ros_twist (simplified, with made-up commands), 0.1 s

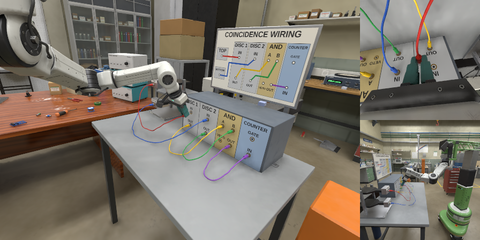R 912 -117 144, 50 -16 -85, 31 95 0, 11. Base. Camera 187 -531 457, 79 48 -39, 54 -84 5

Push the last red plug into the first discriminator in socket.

twist: {linear: {x: 0.000, y: 0.000, z: 0.000}, angular: {x: 0.00, y: 0.00, z: 0.00}}
gripper: {position: 0.000}
cmd_vel: {linear: {x: 0.000, y: 0.000}, angular: {z: 0.00}}
